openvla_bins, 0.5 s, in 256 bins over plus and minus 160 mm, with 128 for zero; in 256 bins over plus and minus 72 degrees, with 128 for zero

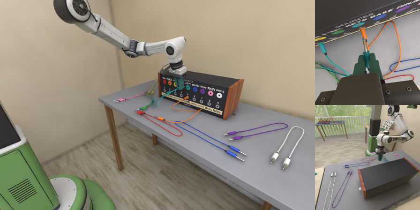R 134 -109 848, 24 79 57, 61 33 -72, 13. Base. Camera 1289, -3 -89 -45

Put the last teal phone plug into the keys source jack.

137 135 139 128 118 124 0 128 128 128
